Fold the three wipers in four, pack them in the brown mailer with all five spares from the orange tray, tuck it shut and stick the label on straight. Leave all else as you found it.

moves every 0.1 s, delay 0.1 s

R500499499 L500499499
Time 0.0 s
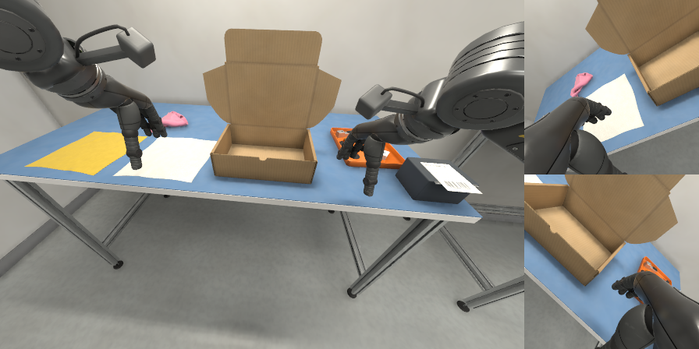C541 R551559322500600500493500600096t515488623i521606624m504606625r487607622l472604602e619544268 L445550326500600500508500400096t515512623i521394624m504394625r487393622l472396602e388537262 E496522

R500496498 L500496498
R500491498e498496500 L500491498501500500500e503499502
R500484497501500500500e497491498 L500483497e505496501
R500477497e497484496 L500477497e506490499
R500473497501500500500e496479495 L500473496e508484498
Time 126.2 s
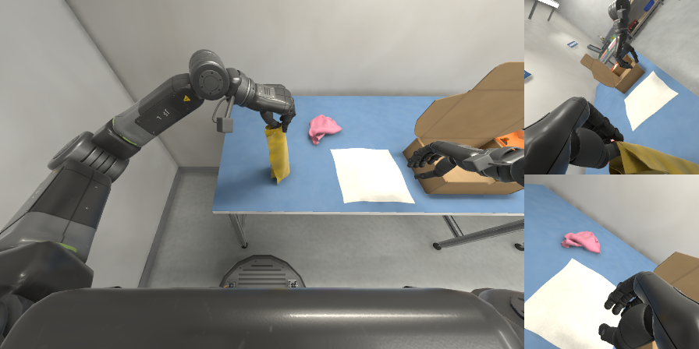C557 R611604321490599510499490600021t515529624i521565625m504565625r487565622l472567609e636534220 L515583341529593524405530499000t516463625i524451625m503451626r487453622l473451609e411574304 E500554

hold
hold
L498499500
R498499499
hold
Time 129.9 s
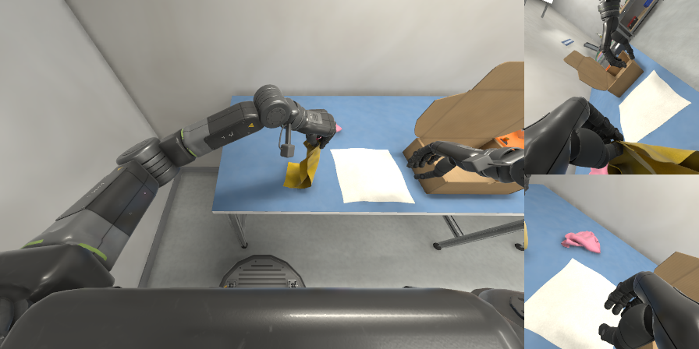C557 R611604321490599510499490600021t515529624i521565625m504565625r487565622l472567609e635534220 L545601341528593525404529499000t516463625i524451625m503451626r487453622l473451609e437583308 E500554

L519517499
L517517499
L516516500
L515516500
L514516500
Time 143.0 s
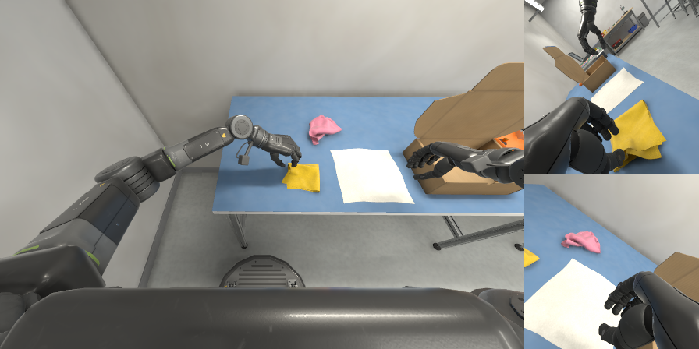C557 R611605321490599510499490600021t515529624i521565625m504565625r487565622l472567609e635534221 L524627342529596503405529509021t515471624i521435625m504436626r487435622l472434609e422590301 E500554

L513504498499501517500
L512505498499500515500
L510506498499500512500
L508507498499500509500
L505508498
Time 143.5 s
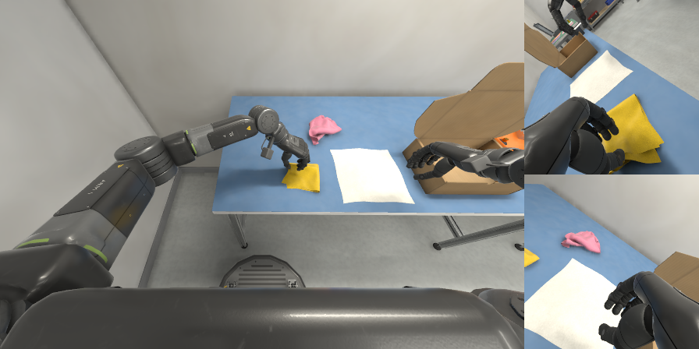C557 R611605321490599510499490600021t515529624i521565625m504565625r487565622l472567609e635534221 L529630342503600500401503510021t515471624i521435625m504436626r487435622l472434609e435581309 E500554

L504509497500500502500
L502512497
L501513497
L500509498
hold
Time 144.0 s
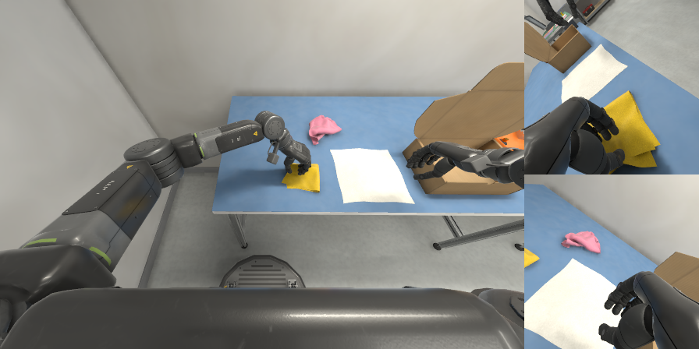C557 R611605321490599510499490600021t515529624i521565625m504565625r487565622l472567609e635534221 L531635341500600500400500510021t515471624i521435625m504436626r487435622l472434609e439582309 E500554

hold
L499499500
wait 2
L499500500
L499501499
L499502499
L499502499
L499502499
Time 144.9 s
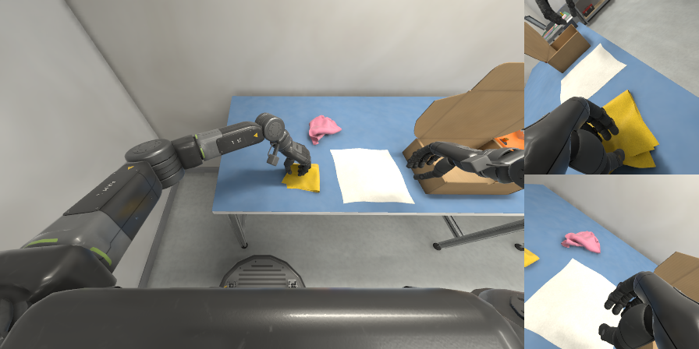C557 R611605321490599510499490600021t515529624i521565625m504565625r487565622l472567609e635534221 L531637340500600500400500510021t515471624i521435625m504436626r487435622l472434609e439583308 E500554

L499502499
L499502498
hold
L499501499
L499502499
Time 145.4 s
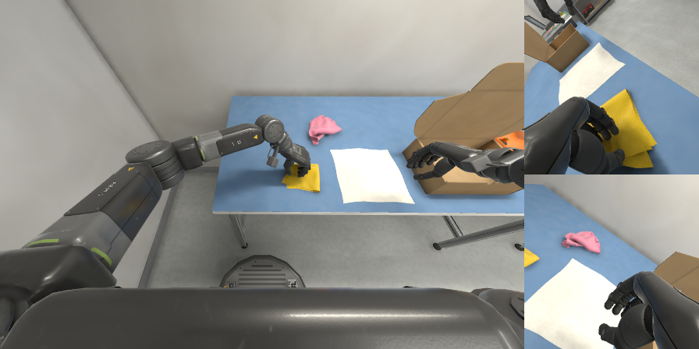C557 R611605321490599510499490600021t515529624i521565625m504565625r487565622l472567609e635534221 L531638340500600500400500510021t515471624i521435625m504436626r487435622l472434609e439583308 E500554

hold
L500502499
L500501499
L499502499
L499501499
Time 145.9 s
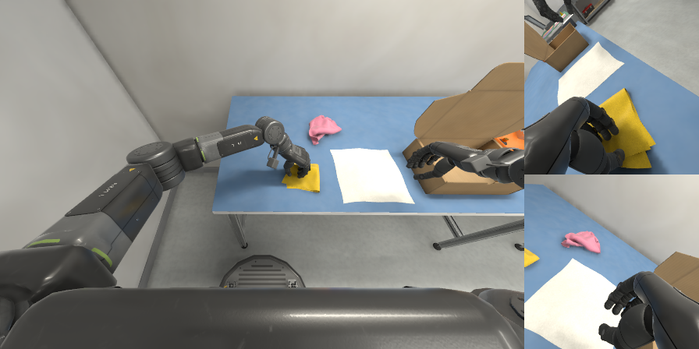C557 R611605321490599510499490600021t515529624i521565625m504565625r487565622l472567609e635534221 L531639340500600500400500510021t515471624i521435625m504436626r487435622l472434609e440584308 E500554

L499502499
L499502499
L499502498
L499501499
L499501499
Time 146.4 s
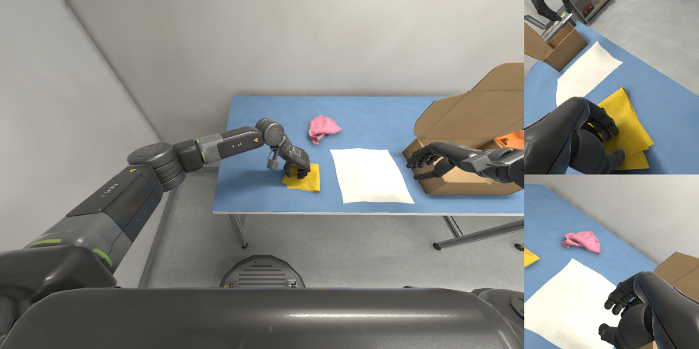C557 R611605321490599510499490600021t515529624i521565625m504565625r487565622l472567609e635534221 L531641339500600500400500510021t515471624i521435625m504436626r487435622l472434609e440585308 E500554

hold
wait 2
L499499499
L500499498
L500499497
L500499496
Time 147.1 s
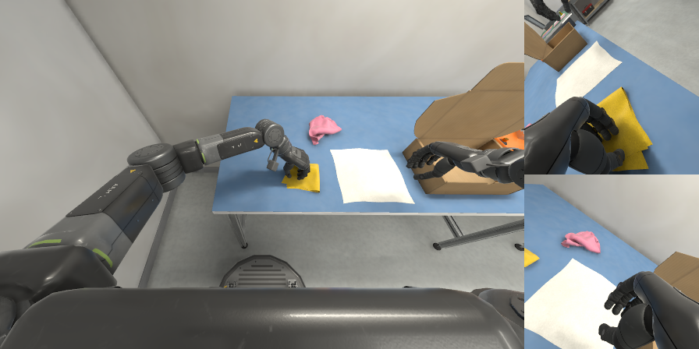C557 R611605321490599510499490600021t515529624i521565625m504565625r487565622l472567609e635534221 L531641339500600500400500510021t515471624i521435625m504436626r487435622l472434609e439585307 E500554

L500499496
L500499496
L500499495
L500499495
L500500496
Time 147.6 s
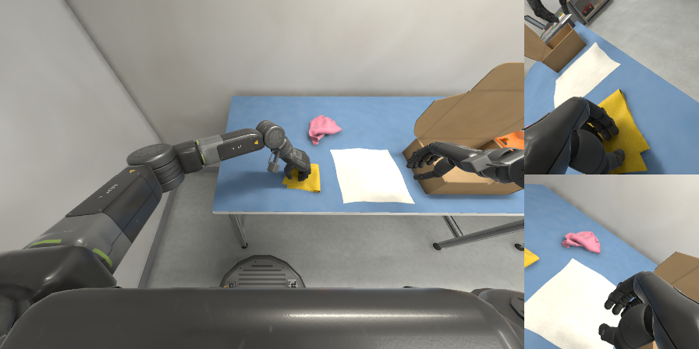C557 R611605321490599510499490600021t515529624i521565625m504565625r487565622l472567609e635534221 L532641337500600500400500510021t515471624i521435625m504436626r487435622l472434609e439585307 E500554

L501499496
L501499496
L500499496
L500499496
hold
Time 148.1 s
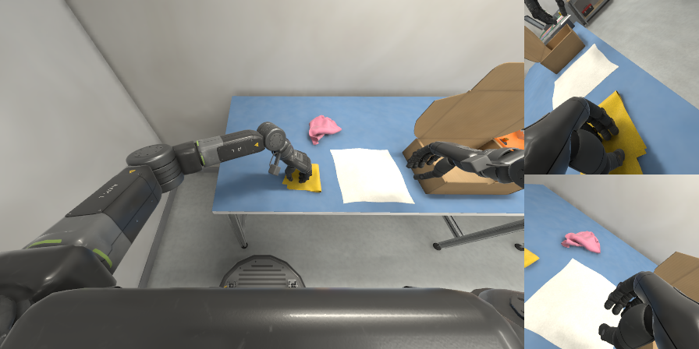C557 R611605321490599510499490600021t515529624i521565625m504565625r487565622l472567609e635534221 L532641335500600500400500510021t515471624i521435625m504436626r487435622l472434609e439585307 E500554

hold
hold
L498495499
L498490499
L497486500
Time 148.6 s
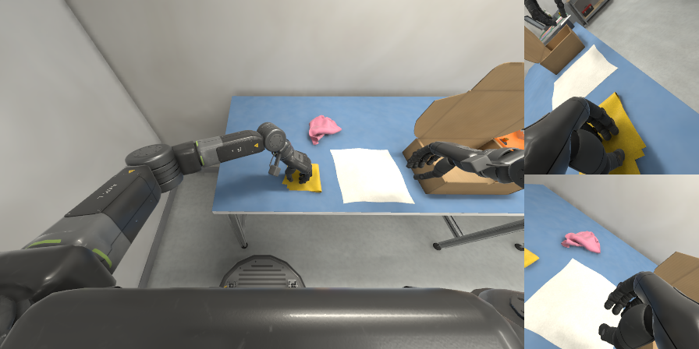C557 R611605321490599510499490600021t515529624i521565625m504565625r487565622l472567609e635534221 L532641334500600500400500510021t515471624i521435625m504436626r487435622l472434609e438585307 E500554

L497486500
L498491500
L499496499
hold
hold
L495501499500500496500
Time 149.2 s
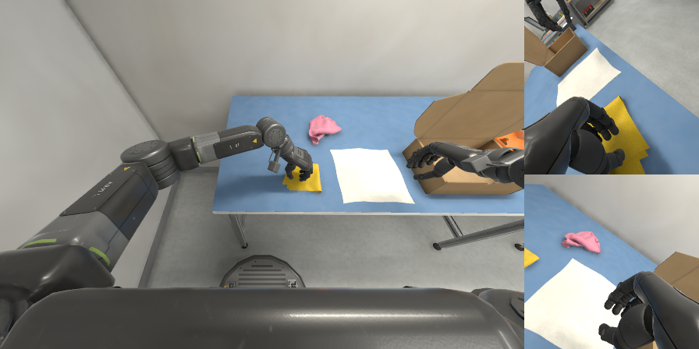C557 R611605321490599510499490600021t515529624i521565625m504565625r487565622l472567609e635534221 L532636334500600500400500510021t515471624i521435625m504436626r487435622l472434609e437583308 E500554

L491502499499500491500
L487504499498500488500
L486504499499500486500
L487505498499500487500
L489504498499500489500
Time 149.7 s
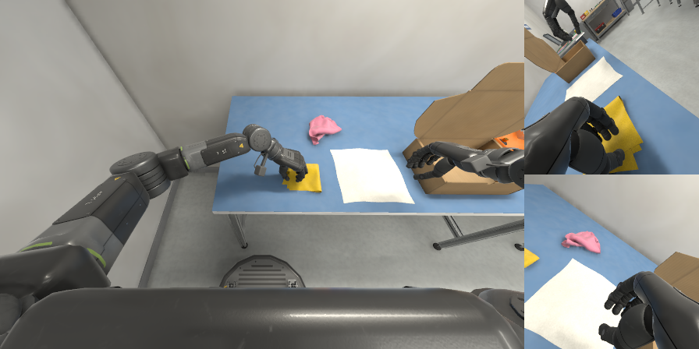C557 R611605321490599510499490600021t515529624i521565625m504565625r487565622l472567609e635534221 L528637334514599499401514510021t515471624i521435625m504436626r487435622l472434609e429589304 E500554

L493501499499501493500
hold
hold
hold
hold
L499500500
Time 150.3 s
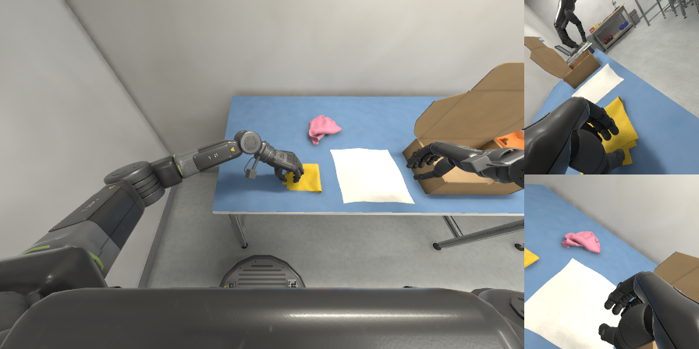C557 R611605321490599510499490600021t515529624i521565625m504565625r487565622l472567609e635534221 L526639334525597498404525510021t515471624i521435625m504436626r487435622l472434609e425593301 E500554

hold
L500501500
L500501499
L499501499
hold
L499501500
hold
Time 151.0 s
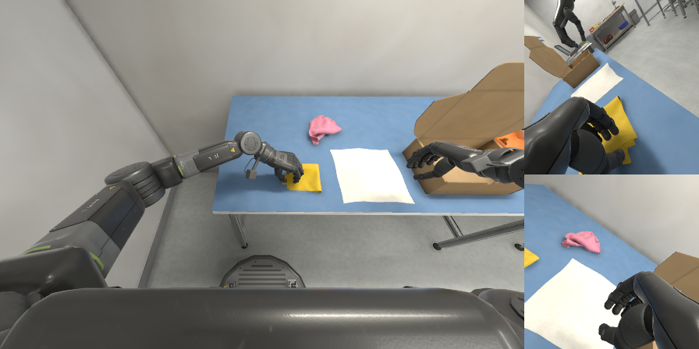C557 R611605321490599510499490600021t515529624i521565625m504565625r487565622l472567609e635534221 L526639334525597498404525510021t515471624i521435625m504436626r487435622l472434609e425594300 E500554

L499501500
L499500500
L499501500
hold
L499501500
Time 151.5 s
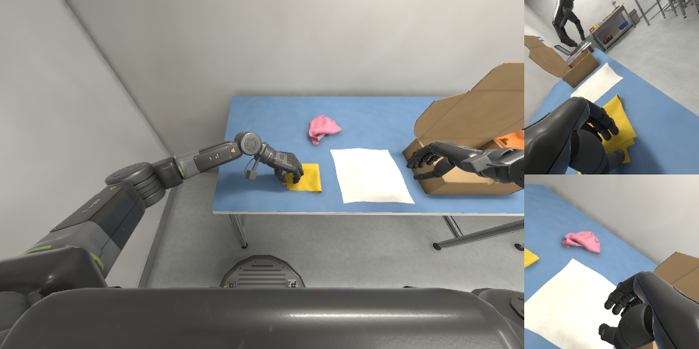C557 R611605321490599510499490600021t515529624i521565625m504565625r487565622l472567609e635534221 L526640334525597498404525510021t515471624i521435625m504436626r487435622l472434609e425594300 E500554

L499501500
hold
L499499500
hold
Lt500499500
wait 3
L501499498
L502499496
L502499495
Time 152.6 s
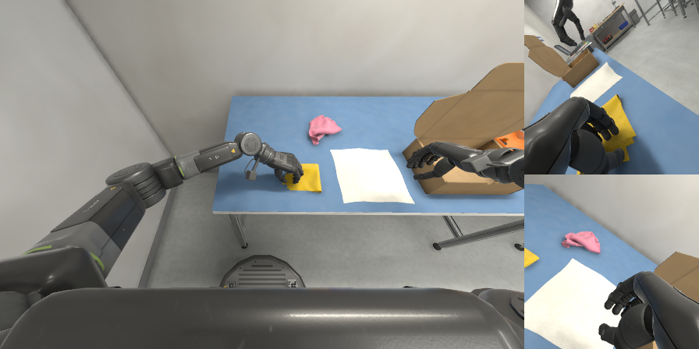C557 R611605321490599510499490600021t515529624i521565625m504565625r487565622l472567609e635534221 L526640334525597498404525510020t515470624i521435625m504436626r487435622l472434609e425594300 E500554

L502499496
L502500496
L502500496
L502499495
L502499495t500501500
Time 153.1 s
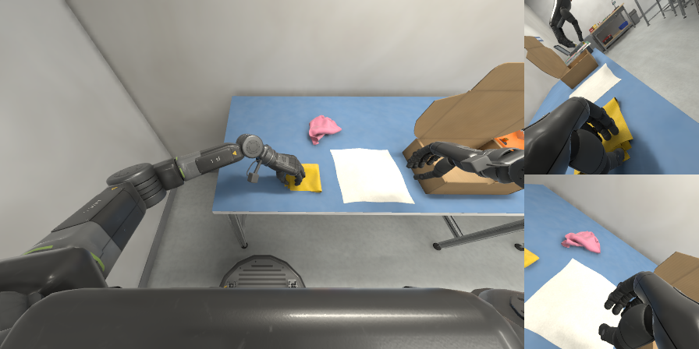C557 R611605321490599510499490600021t515529624i521565625m504565625r487565622l472567609e635534221 L527641332525597498404525510020t515470624i521435625m504436626r487435622l472434609e425594300 E500554

L502499496
L502499496
L502499496
L502499496
L501497497t500499500
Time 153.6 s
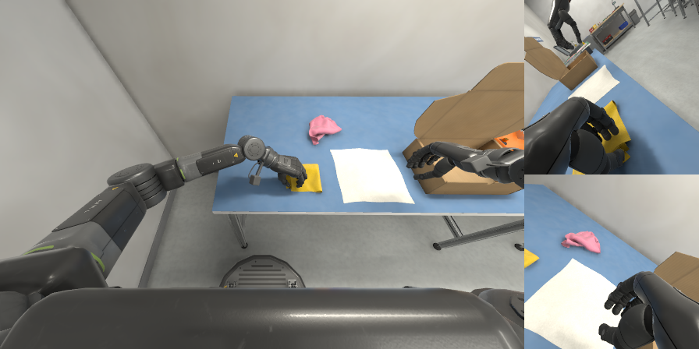C557 R611605321490599510499490600021t515529624i521565625m504565625r487565622l472567609e635534221 L529640330525597498404525510021t515471624i521435625m504436626r487435622l472434609e426594300 E500554

L500493498
L499489500
L499486500
L499483500
L499483500
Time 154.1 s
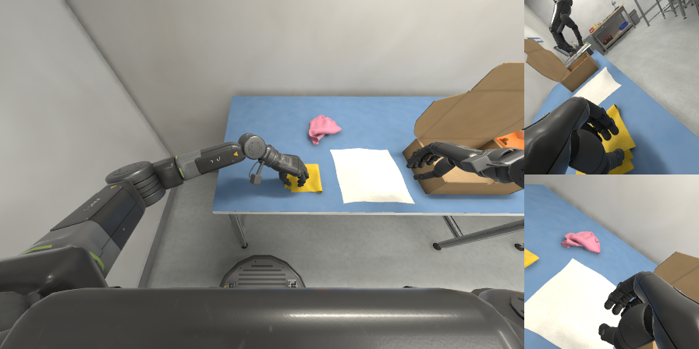C557 R611605321490599510499490600021t515529624i521565625m504565625r487565622l472567609e635534221 L529637329525597498404525510020t515470624i521435625m504436626r487435622l472434609e425593301 E500554

L499488500
L499495500
hold
hold
L491494501500495499500
